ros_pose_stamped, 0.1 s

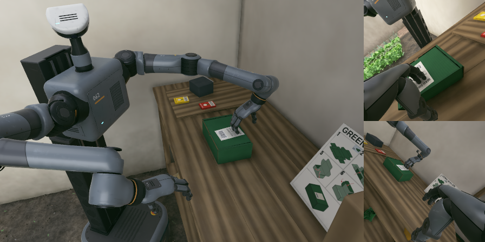R 492 -285 1014, 17 21 -96, 60 75 27, 78, tips 17 -1 123, 28 94 125, 6 94 125, -17 94 121. L 629 263 930, 10 16 -98, 83 54 17, 78, tips 17 1 123, 28 -93 124, 6 -93 124, -17 -94 121. Base. Camera 723 -692 1613, -32 76 -57, 94 35 -6
right_pose: {position: {x: 0.4922, y: -0.2848, z: 1.0142}, orientation: {x: 0.329, y: 0.934, z: 0.127, w: 0.047}}
right_gripper: {position: 0.0781}
right_thumb: {thumb_x: 0.0165, thumb_y: -0.0006, thumb_z: 0.1234}
right_index: {index_x: 0.0279, index_y: 0.0942, index_z: 0.1250}
right_middle: {middle_x: 0.0056, middle_y: 0.0937, middle_z: 0.1246}
right_ring: {ring_x: -0.0168, ring_y: 0.0940, ring_z: 0.1208}
left_pose: {position: {x: 0.6286, y: 0.2630, z: 0.9298}, orientation: {x: 0.472, y: 0.877, z: 0.093, w: 0.007}}
left_gripper: {position: 0.0779}
left_thumb: {thumb_x: 0.0170, thumb_y: 0.0011, thumb_z: 0.1232}
left_index: {index_x: 0.0278, index_y: -0.0934, index_z: 0.1245}
left_middle: {middle_x: 0.0056, middle_y: -0.0932, middle_z: 0.1241}
left_ring: {ring_x: -0.0168, ring_y: -0.0942, ring_z: 0.1206}
base: {forward: 0.0000, left: 0.0000, turn_left: 0.000}

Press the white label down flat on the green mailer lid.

right_pose: {position: {x: 0.4928, y: -0.2845, z: 1.0137}, orientation: {x: 0.330, y: 0.935, z: 0.126, w: 0.046}}
right_index: {index_x: 0.0281, index_y: 0.0941, index_z: 0.1250}
right_middle: {middle_x: 0.0056, middle_y: 0.0939, middle_z: 0.1246}
right_ring: {ring_x: -0.0165, ring_y: 0.0942, ring_z: 0.1207}
left_pose: {position: {x: 0.6299, y: 0.2643, z: 0.9290}, orientation: {x: 0.472, y: 0.877, z: 0.096, w: 0.007}}
left_gripper: {position: 0.0783}
left_thumb: {thumb_x: 0.0169, thumb_y: 0.0008, thumb_z: 0.1232}
left_index: {index_x: 0.0280, index_y: -0.0932, index_z: 0.1247}
left_middle: {middle_x: 0.0056, middle_y: -0.0936, middle_z: 0.1243}
left_ring: {ring_x: -0.0168, ring_y: -0.0937, ring_z: 0.1208}
